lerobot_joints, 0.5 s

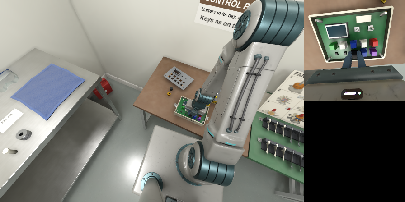R joints -7 37 0 144 3 0 11, 352 35 51, 0 0 -100, -12 -99 0, 15. Torso joints 572. Base. Camera -16 172 785, 45 16 -88, 33 -94 0
{"j1.pos": -6.7, "j2.pos": 36.7, "j3.pos": 0.1, "j4.pos": 143.6, "j5.pos": 2.6, "j6.pos": -0.4, "j7.pos": 11.1, "grip.pos": 14, "t1.pos": 572.4, "forward.pos": 0.0, "left.pos": 0.0, "turn_left.pos": 0.0}

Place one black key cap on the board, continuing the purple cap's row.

{"j1.pos": -6.7, "j2.pos": 38.2, "j3.pos": 0.2, "j4.pos": 143.3, "j5.pos": 2.7, "j6.pos": -1.5, "j7.pos": 11.1, "grip.pos": 10, "t1.pos": 572.4, "forward.pos": 0.0, "left.pos": 0.0, "turn_left.pos": 0.0}
